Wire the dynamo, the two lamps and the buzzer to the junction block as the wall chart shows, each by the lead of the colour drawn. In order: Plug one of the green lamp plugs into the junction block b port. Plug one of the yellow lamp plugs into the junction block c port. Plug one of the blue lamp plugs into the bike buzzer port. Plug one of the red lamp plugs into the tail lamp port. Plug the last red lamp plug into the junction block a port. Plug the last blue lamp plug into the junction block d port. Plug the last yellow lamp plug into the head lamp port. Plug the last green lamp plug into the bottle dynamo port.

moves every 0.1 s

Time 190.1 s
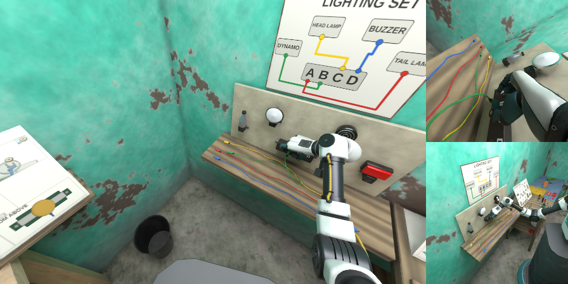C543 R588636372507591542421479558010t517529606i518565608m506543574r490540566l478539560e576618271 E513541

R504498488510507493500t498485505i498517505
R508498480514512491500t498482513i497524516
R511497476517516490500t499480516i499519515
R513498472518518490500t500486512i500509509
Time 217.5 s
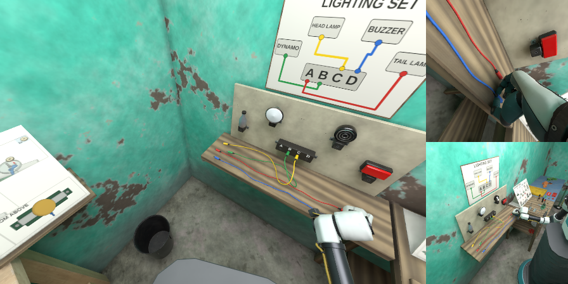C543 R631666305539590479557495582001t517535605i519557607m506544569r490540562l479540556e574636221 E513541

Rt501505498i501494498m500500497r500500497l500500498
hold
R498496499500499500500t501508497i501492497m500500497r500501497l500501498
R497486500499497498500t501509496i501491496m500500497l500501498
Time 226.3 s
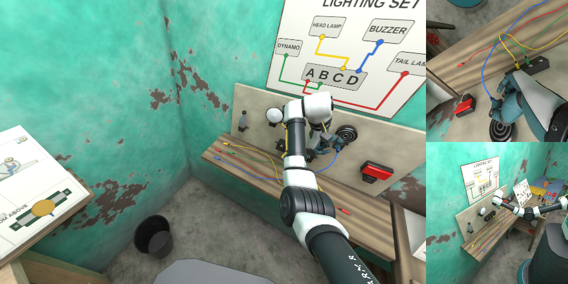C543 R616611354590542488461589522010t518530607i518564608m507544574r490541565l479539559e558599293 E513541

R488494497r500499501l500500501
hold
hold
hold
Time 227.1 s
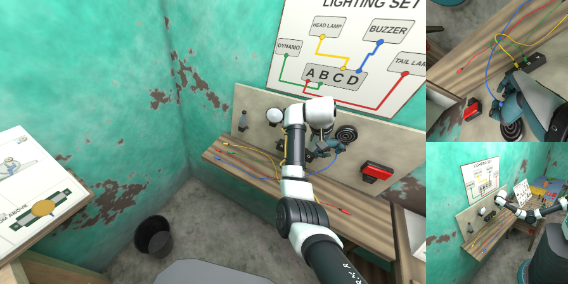C544 R614611349588544483464586537010t518530607i518564608m507544574r490540566l478539560e556605289 E513541

R502497470520518501500
R503495468521519501500
R504493465522520502500
R505494464521519502500
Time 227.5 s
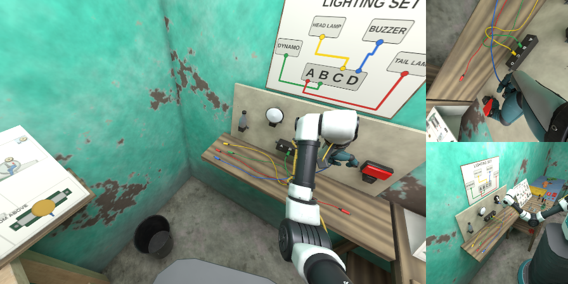C543 R616610333580554474480566573010t518530607i518564608m507544574r490540566l478539560e558616280 E513541

R507495463521519503500
R508498462521520503500
R510505463520520504500
R512514465520520505500
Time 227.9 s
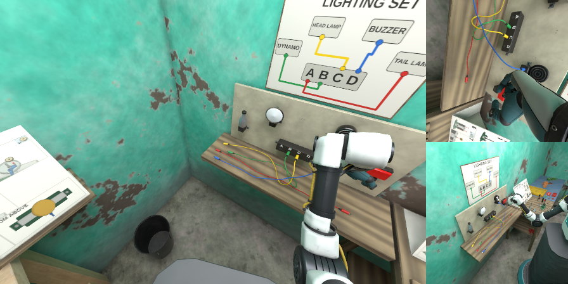C543 R619612318569566471501539592010t518529607i518564608m507544574r490540566l478539560e565625267 E513541

R514526472519520505500
R515535480519520505500
R515543491519521506500
R514546500518521506500
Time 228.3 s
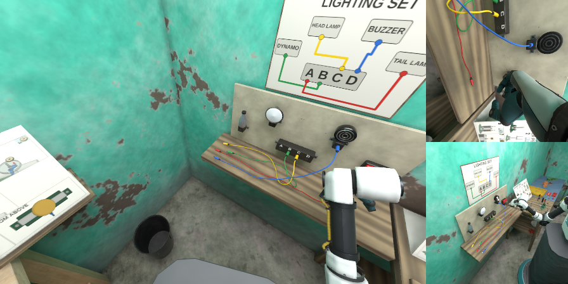C543 R625629312554579473527514595010t518529607i518564608m507544574r490540566l478539560e575632245 E513541

R514549507517521506500
R514547511516519505500
R513541513513516504500
R512533514510513504500
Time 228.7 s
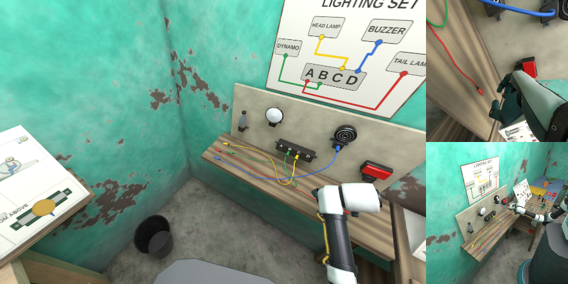C543 R631647315543587477549500587010t518529607i518564608m507544574r490540566l478539560e575634236 E513541

R509525513507509502500
R506517510504504501500
R502508505
hold
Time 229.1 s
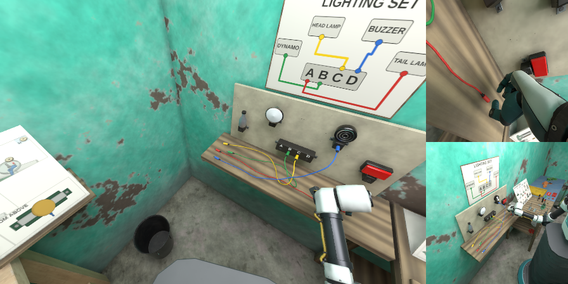C543 R634655320538590479556496583010t518529607i518564608m507544574r490540566l478539560e575634238 E513541

hold
hold
hold
R499506500
R499514500
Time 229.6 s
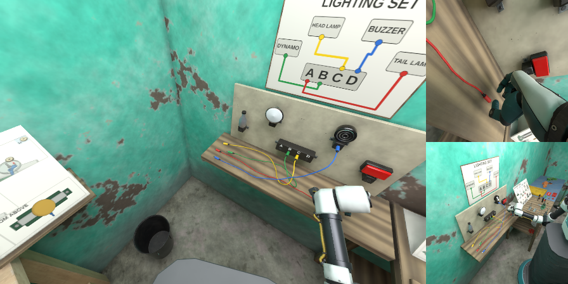C543 R634658320538590479556495583010t518529607i518564608m507544574r490540566l478539560e575634238 E513541

R498520499
R498520499
R499516499
R499511499
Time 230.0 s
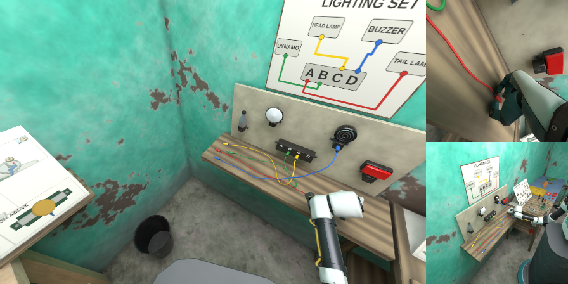C543 R633665320538590479556496583010t518529607i518564608m507544574r490540566l478539560e573635237 E513541

hold
R499503499
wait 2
Rt501504501i500495500
hold
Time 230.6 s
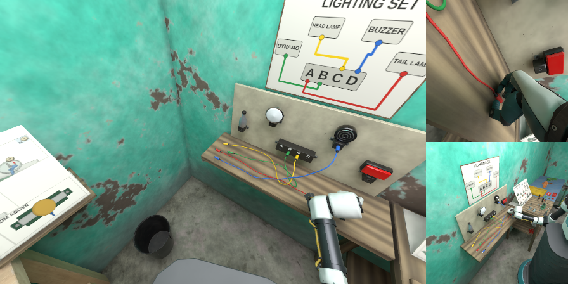C543 R634666320539590480555495583009t517530606i518564608m507544574r490540566l478539560e573635237 E513541

Ri501495500
Rt501503500i501495500
Ri501495500
Rt501498500i500495500
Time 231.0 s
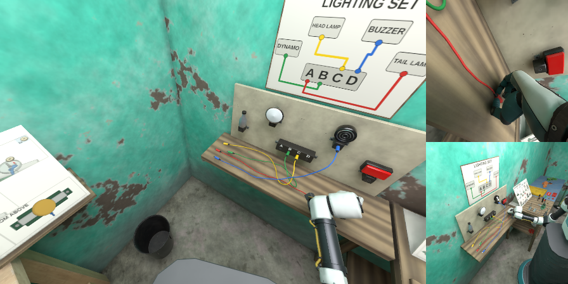C543 R634665320539590480555495583002t517534606i519558607m507544574r490540566l478539560e573635237 E513541

Rt501499500i500499500
Rt501502499i500498499m500500498r500501498l501500498
Rt501505498i501497498m500500497r500500497
Rm500500497r500500497l501500497
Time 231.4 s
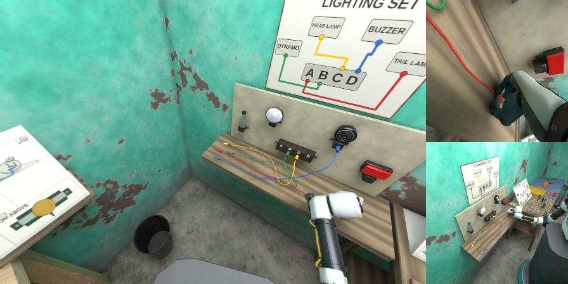C543 R634666320539590480555495583002t517534605i519557607m507544572r490540564l479539558e573635237 E513541

Rt501505498i501495498m500500497r500500497
Rt501504499m500500497r500500497l501500497
hold
Rm500500497r500500497l500500498
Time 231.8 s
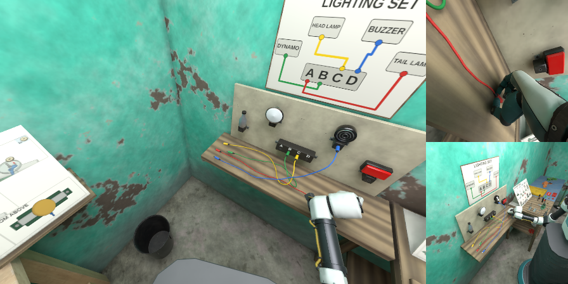C543 R634666320539590480555495583001t517535605i519558607m507544569r491540560l480539555e573635236 E513541

Rm500500497l500500498
R498497499499499499500t501507497i501492497m500500497r500501498l500501498
R499489499498497498500t501508497i501491496m500500497r499501498
R500482499495492495500l500501499
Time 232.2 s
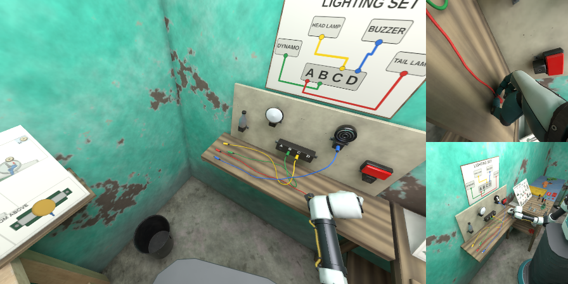C543 R634664320540589479554495584001t517535606i518557607m507544565r490541558l479540553e573635236 E513541

R499478500491486491500t501505498i501494498m500501498r499501499l500501499
R499480500486482488500t501504498i501496498l500501499
R500480501484480487500t500504498r500501499l500501499
R501480501482480488500r500502499
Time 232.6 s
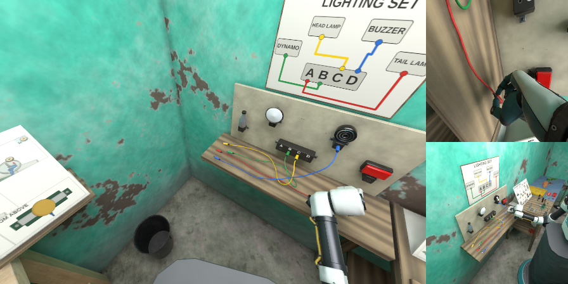C543 R635656320558578476532505595002t518534606i519557608m507545563r490541557l478541552e572635237 E513541

R501481500480482489500
R502482500478483490500
R503482501478483491500
R504483501477484493500
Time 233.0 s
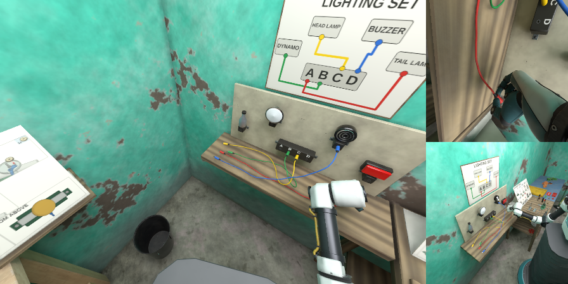C543 R637648320575560473509531595002t517535606i519557608m507545563r490543556l478542551e572634242 E513541

R504483501476484495500
R505484501475485496500
R507485501475485497500
R508487503475485499500
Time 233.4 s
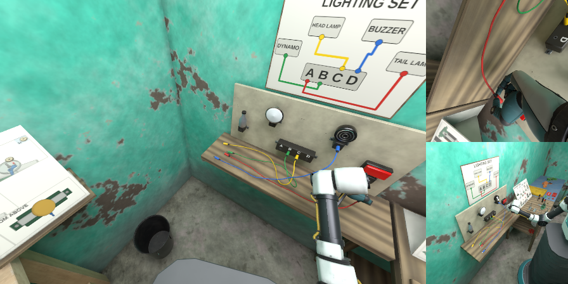C543 R640642320585545472492563578002t517535606i519557608m507545563r490543556l478542551e573631251 E513541

R509489504475485500500
R510493505475485501500
R510496506476485501500
R509497507478486502500i501495497
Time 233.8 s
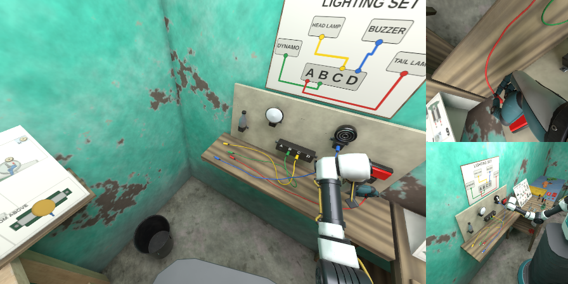C543 R644639323590536477477586546002t517535606i519557608m507545563r490543556l478542551e576625260 E513541

R507498507480487503500t500505498i501494497
R506499507485491503500t500506497i501493496
R506499508492494502500t501507497i501492496
R505498507497497501500t501506497i501493496
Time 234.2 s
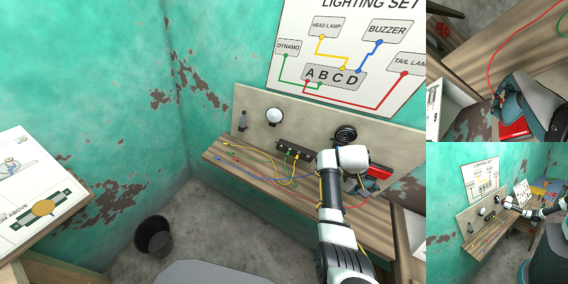C543 R648639326592535482469592522002t517535606i518557608m507545563r490543556l478542551e577620268 E513541

R502498503499499500500t500504499i501495498
hold
R499498499
hold
